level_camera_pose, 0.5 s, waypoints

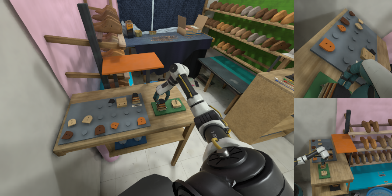R 95 542 537, 1 100 -1, -98 1 -21, 32, tips 15 23 124, 23 70 125, 6 70 125, -11 43 56, -22 42 51. Base. Head -31 44. Camera 624, 0 69 72, 100 0 0
R524635384501600499402501479032t500500500i500500500m500500500r500500500l500500500 B500500500 E500500

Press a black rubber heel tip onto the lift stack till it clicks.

R524634384501600499402501479017t503529491i498485496m500487496
